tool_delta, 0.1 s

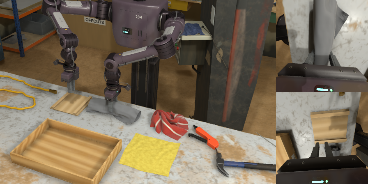R -330 982 1594, 0 100 0, 37 0 93, 18. L -102 1073 1569, 0 100 -1, -37 -1 -93, 45. Base. Camera 1114, 2 53 85, 100 -3 0

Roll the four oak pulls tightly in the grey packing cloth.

R500500500500500500500 L501449501501500500497 B500500500
